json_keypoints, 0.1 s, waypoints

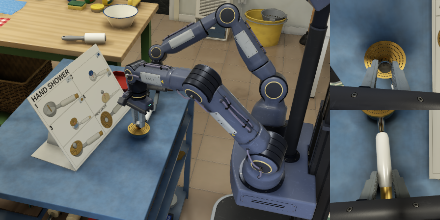R 537 -68 20, 0 53 -85, 100 0 0, 26. L 536 87 58, 0 0 -100, 90 -43 0, 24. Base. Camera 131 1280 1030, 20 -78 -59, -97 -26 1
{"right": {"points": [537.0, -132.0, 122.1, 513.9, -68.5, 20.4, 559.5, -68.4, 20.3]}, "left": {"points": [536.2, 86.7, 178.1, 556.0, 77.1, 58.1, 516.4, 96.0, 58.1]}, "base": [0.0, 0.0, 0.000]}

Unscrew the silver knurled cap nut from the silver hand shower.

{"right": {"points": [537.0, -132.1, 121.9, 526.5, -68.6, 20.1, 547.0, -68.4, 20.2]}, "left": {"points": [536.8, 87.8, 178.2, 546.4, 85.8, 58.2, 526.8, 89.5, 58.2]}, "base": [0.8, -0.2, 0.000]}
